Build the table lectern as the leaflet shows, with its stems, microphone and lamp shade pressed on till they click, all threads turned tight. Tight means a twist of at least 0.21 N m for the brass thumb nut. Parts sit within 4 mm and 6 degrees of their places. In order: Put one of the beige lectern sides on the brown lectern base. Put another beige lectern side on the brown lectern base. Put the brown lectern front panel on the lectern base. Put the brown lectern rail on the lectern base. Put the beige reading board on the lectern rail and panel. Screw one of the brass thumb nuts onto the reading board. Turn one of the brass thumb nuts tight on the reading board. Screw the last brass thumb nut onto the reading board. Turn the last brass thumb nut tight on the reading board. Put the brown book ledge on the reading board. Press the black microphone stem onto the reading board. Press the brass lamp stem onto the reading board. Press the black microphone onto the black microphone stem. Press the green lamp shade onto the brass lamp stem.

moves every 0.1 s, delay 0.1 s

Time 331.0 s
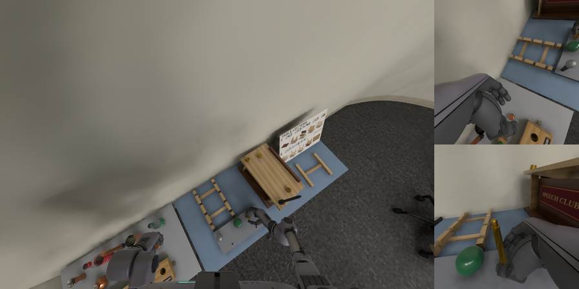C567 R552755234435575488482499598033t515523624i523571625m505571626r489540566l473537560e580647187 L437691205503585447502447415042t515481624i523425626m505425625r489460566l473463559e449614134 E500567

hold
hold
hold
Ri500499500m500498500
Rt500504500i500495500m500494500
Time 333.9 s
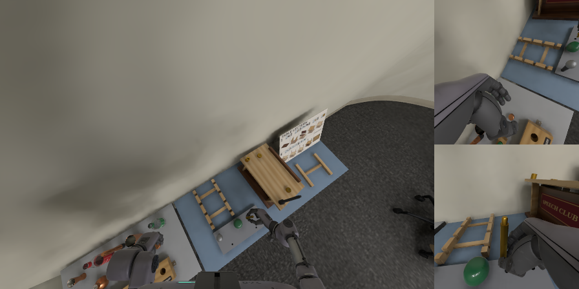C567 R552746234435575488482500598007t515534624i521557625m505555625r488542557l473539552e581642174 L437691205503585447502447415042t515481624i523425626m505425625r489460566l473463559e449614134 E500567

hold
R497489504500501500500r500501500l500501499
R493477509499503501500
R491467515499505501500
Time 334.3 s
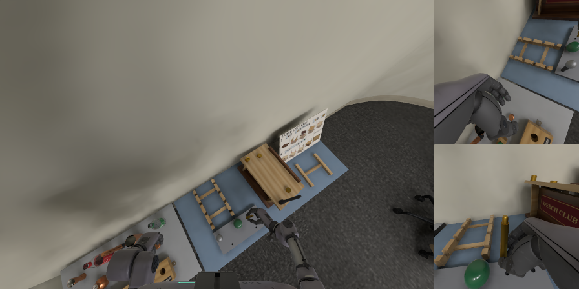C567 R551741235434574489484501599007t516535624i521558625m505555625r488543556l472540551e581641171 L437691205504585447502447415042t515481624i523425626m505425625r489460566l473463559e449614134 E500567

R490460522498506500500
R491455530498507500500
R492454537498508501500
R495456543498509501500
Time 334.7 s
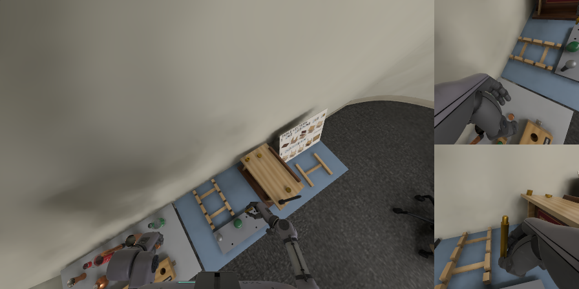C567 R547725245433574492492503600007t516535624i521558625m505555625r488543556l472540550e579638164 L437691205504585447502447415042t515481624i523425626m505425625r489460566l473463559e449614134 E500567

R497459546498509501500
R500464550499509501500
R502468551499508501500
R504472554498508501500
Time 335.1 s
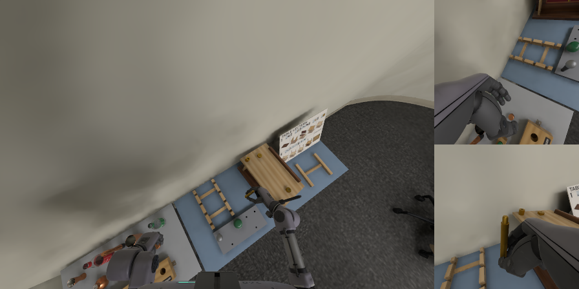C567 R546709266432573499505506600007t516535624i521558625m505555625r488543556l472540550e574640166 L437691205503585447502447415042t515481624i523425626m505425625r489460566l473463559e449614134 E500567

R507475556498508500500
R509479558498507500500
R509482557498507501500
R511485558499507501500t501515495i499489496m500495498
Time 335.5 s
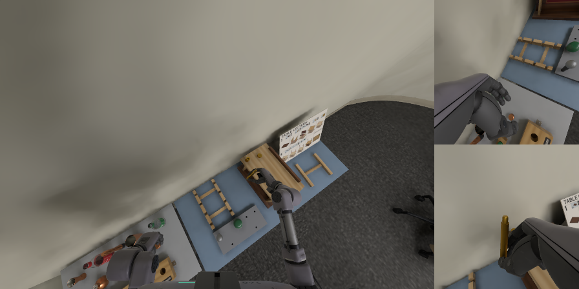C567 R550698293431573504516510598007t516535624i521558625m505555625r488543556l472540550e572648186 L437691205503585447502447415042t515481624i523425626m505425625r489460566l473463559e449614134 E500567

R512488559499507500500
R512494553499505500500
R509500545499505500500
R505507525
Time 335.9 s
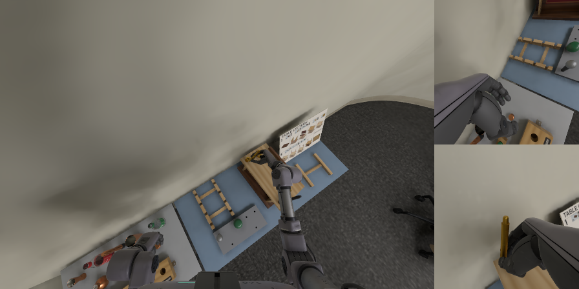C567 R555695316431572509524512596007t515535624i521558625m505555625r488543556l472540550e572650207 L437691205503585447502447415042t515481624i523425626m505425625r489460566l473463559e449614134 E500567

R500512509
R498512500
R498509498
R499505499
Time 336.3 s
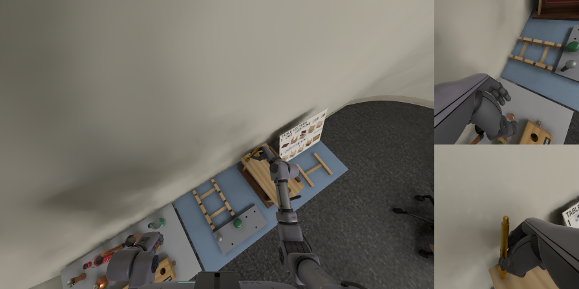C567 R554699318431572509525512596007t515535624i521558625m505555625r488543556l472540550e570650210 L437691205503585447502447415042t515481624i523425626m505425625r489460566l473463559e449614134 E500567

hold
hold
hold
R499501500501501499500
R499503500
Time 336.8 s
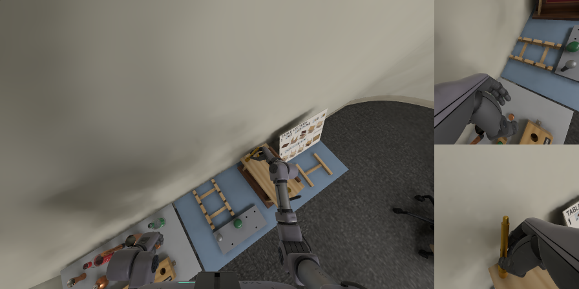C567 R554699318432572509525512596007t515535624i521558625m505555625r488543556l472540550e570650210 L437691205503585447502447415042t515481624i523425626m505425625r489460566l473463559e449614134 E500567

R499505500501500499500
R500505500
R499505499
R498505499
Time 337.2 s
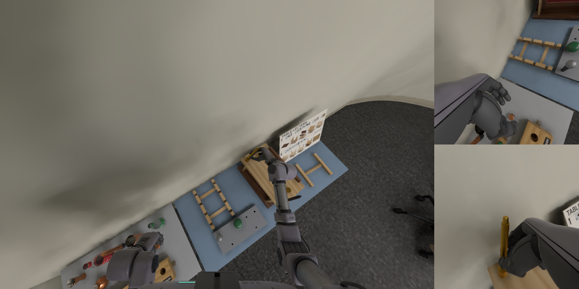C567 R554702318433573511526510596007t515535624i521558625m505555625r488543556l472540550e569651209 L437691205503585447502447415042t515481624i523425626m505425625r489460566l473463559e449614134 E500567

R499504499
hold
hold
hold
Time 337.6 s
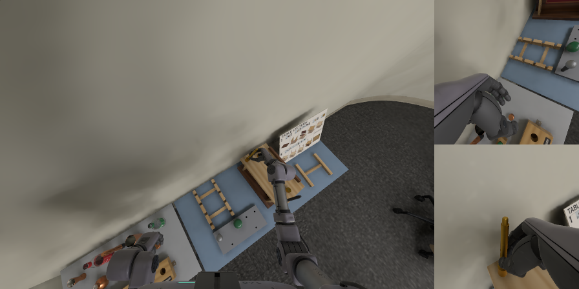C567 R554703318433573511526510596007t515534624i521557625m505555625r488543556l472540550e568651209 L437691205503585447502447415042t515481624i523425626m505425625r489460566l473463559e449614134 E500567

R499503499t504527489i499483493m500489495r500500501l500500501
R498506499t507540477i498476488m500482490
R498507499t507543474i498474486m500480488
R498507499t508543474i498472486m500479488r500500499
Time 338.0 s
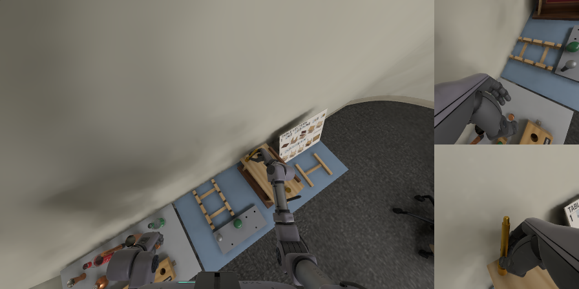C567 R553704318433573511526510596006t515536623i521558625m505555625r488543557l472540551e568651210 L437691205503585447502447415042t515481624i523425626m505425625r489460566l473463559e449614134 E500567

R498507497m500478487
R497509495499500500500i498472485l500500499
R496512493498500500500
R496511493497500500500
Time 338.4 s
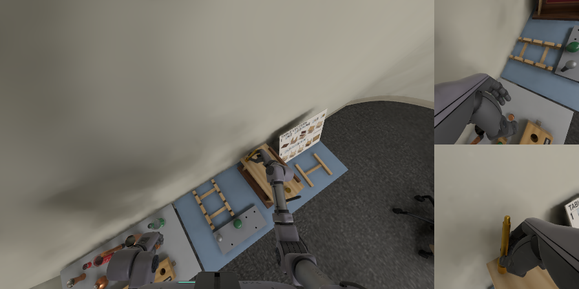C567 R553706317433573512526509596005t515536623i521558626m505555625r488543556l472540551e567651209 L437691205504585447501447415042t515481624i523425626m505425625r489460566l473463559e449615134 E500567

R495513491
R495515490497499500500t507543474i498474487m500477486
R494517489
R494519488496499501500
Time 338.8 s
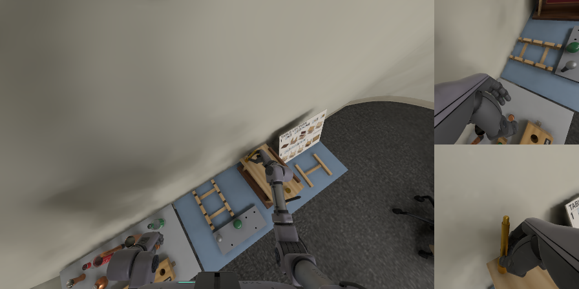C567 R549708317433573512527509596005t514536623i521557625m505555625r488543556l472540550e563652208 L433692206503585447501447415042t515481624i523425626m505425625r489460566l473463559e444616134 E500567

R494520487
R494521486495499500500
hold
hold
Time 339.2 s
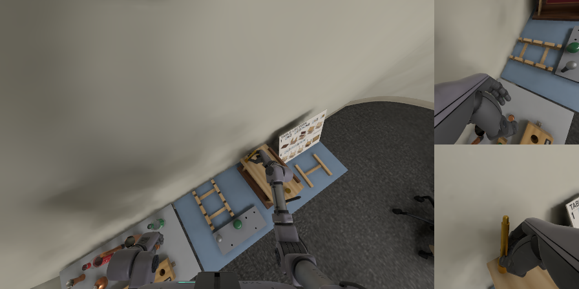C567 R549708317433573511526509596005t514536623i521557625m505555624r488543556l472540550e563652208 L433692206503585447501447415042t515481624i523425626m505425625r489460566l473463559e444616134 E500567

hold
R495516489496500500500
R497511492497500500500
R498506495498500500500
R499502498499500500500
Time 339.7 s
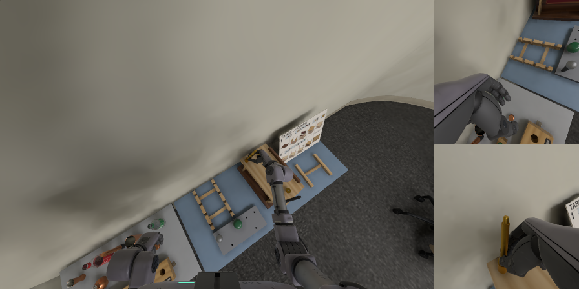C567 R553706317433573511526509596005t514536623i521557626m505555625r488543556l472540550e567651209 L437691205504585447501447415042t515481624i523425626m505425625r489460566l473463559e449615134 E500567

R500498501500500500500
R501496503
R501495503
R501495503501500501500
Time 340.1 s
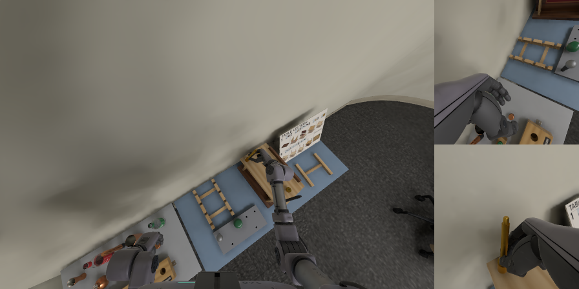C567 R553706317433574511526510596005t514536623i521557626m505555625r488543556l472540550e567651210 L437690205503585447502447415042t515481624i523425626m505425625r489460566l473463559e449614134 E500567

hold
hold
R500498502500500500500t506534483i498480491m500482489
R500499500t502513496i499493498m500494497
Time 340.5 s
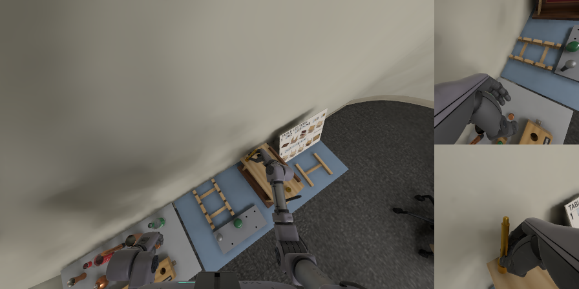C567 R553706318433573511526509596005t514536623i521557626m505555625r488543556l472540550e567651210 L437690205503585447502447415042t515481624i523425626m505425625r489460566l473463559e449614134 E500567

R500499500t500499500i500501500m500501500
hold
Rt500499500m500501500
R501499500i500500499m500501500
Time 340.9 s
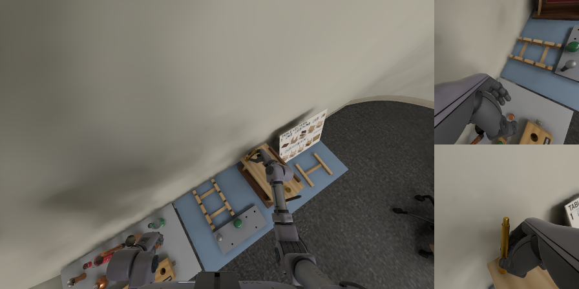C567 R553705318433573512527509596010t513533624i522559626m505557626r488543556l472540550e567651210 L437691205503585447502447415042t515481624i523425626m505425625r489460566l473463559e449614134 E500567

R504496500t500498500i500503500m500503500
R508492500t501495499i501507499m500509499r500499503l500499503
R511489499t502491500i501510500m500511500r500498506l500499504
R513485497t501490500i501510500m500511500r500498508l500499504
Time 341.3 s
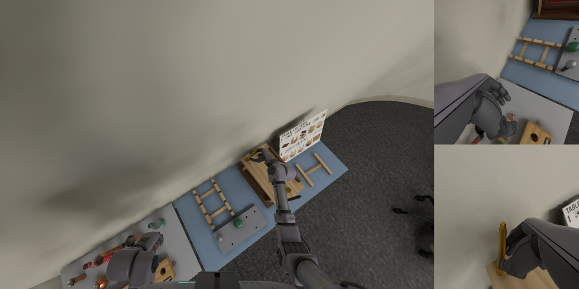C567 R555703318433573511526509596017t514530623i522563625m505562625r488542557l472539552e569651209 L437691205504585447502447415042t515481624i523425626m505425625r489460566l473463559e449614134 E500567

R516475496t501494501i501506500l500499505
R517464496i500502500r500499504l500499504
R512456498l500499504
R505452499r500500502
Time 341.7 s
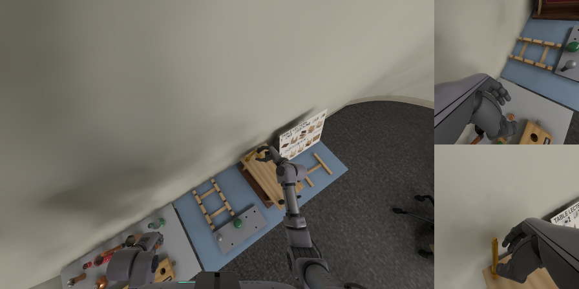C567 R562690316433574512527509596033t515523624i523571625m505570625r489540565l473538558e576649206 L437691205504585447501447415042t515481624i523425626m505425625r489460566l473463559e449614134 E500567

R501457499
R500467499
R500481500
R500494500
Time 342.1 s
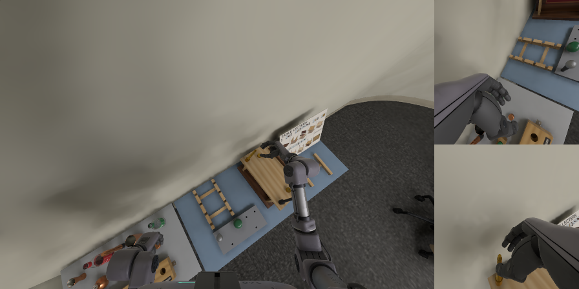C567 R562673316433574512527509596033t515523624i523571625m505571625r489540566l473538559e583648205 L437691205504585447502447415042t515481624i523425626m505425625r489460566l473463559e449614134 E500567

hold
hold
hold
B494503500
B484509500
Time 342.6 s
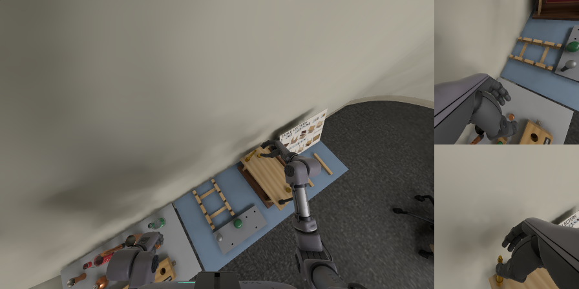C567 R562673316433573511526509596033t515523624i523571625m505571625r489540566l473538559e583648205 L437691205503585447502447415042t515481624i523425626m505425625r489460566l473463559e449614134 E500567

B473516500
B463522500
B455527500
R499500499 B449531500
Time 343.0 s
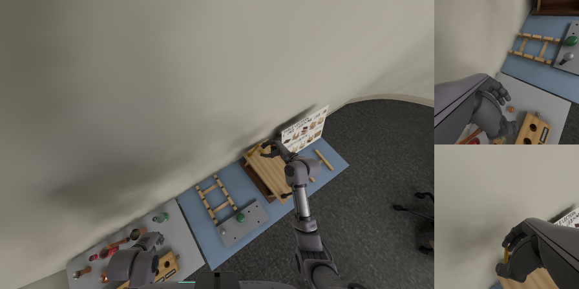C567 R556675312433573512527509596033t515523624i523571625m505571625r489540566l473538559e574650198 L430693202503585447501447415042t515481624i523425626m505425625r489460566l473463559e440617128 E500567

B446533500
B444534501
B446533501
B451529500
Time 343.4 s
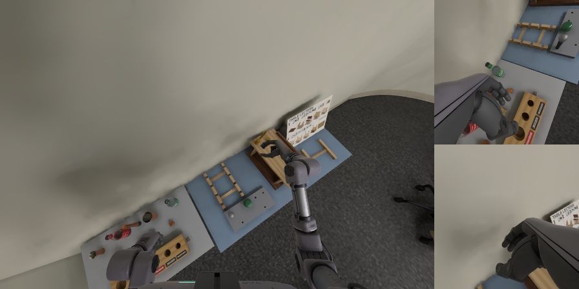C567 R555675311433573511526509596033t515523624i523571625m505571625r489540566l473538559e575650198 L431693199504585447502447415042t515481624i523425626m505425625r489460566l473463559e442617126 E500567

B457526500
B467520500
B477514500
B487508500
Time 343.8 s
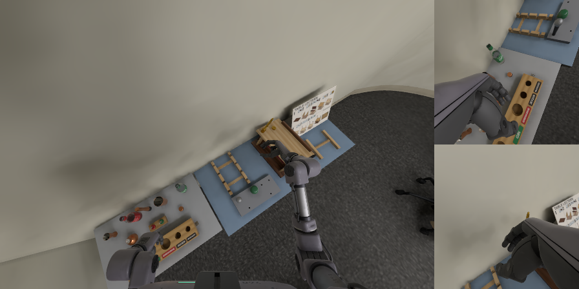C567 R557675313433573511526509596033t515523624i523571625m505571625r489540566l473538559e578649203 L432692202504585447502447415042t515481624i523425626m505425625r489460566l473463559e445616131 E500567

hold
hold
hold
hold
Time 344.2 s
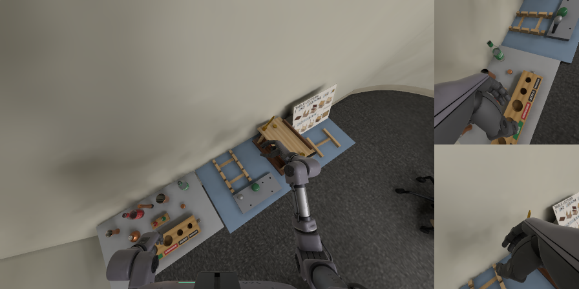C567 R563674315433573512527509596033t515523624i523571625m505571625r489540566l473538559e583649204 L438691204503585447501447415042t515481624i523425626m505425625r489460566l473463559e449615133 E500567

hold
hold
R498510493499496500500t500497500i500503500m500504500
R496522485499492500500t500495500i500505500m500505500
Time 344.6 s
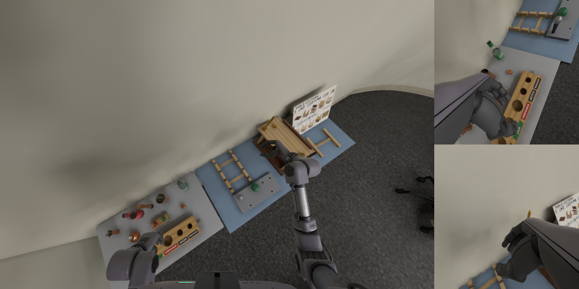C567 R559675315433573511525509596033t515523624i523571625m505571625r489540566l473538559e580649204 L435692204504585447502447415042t515481624i523425626m505425625r489460566l473463559e447616133 E500567

R494532477499490500500
R493536473499488500500
R492542469500487500500
R491546466501487501500
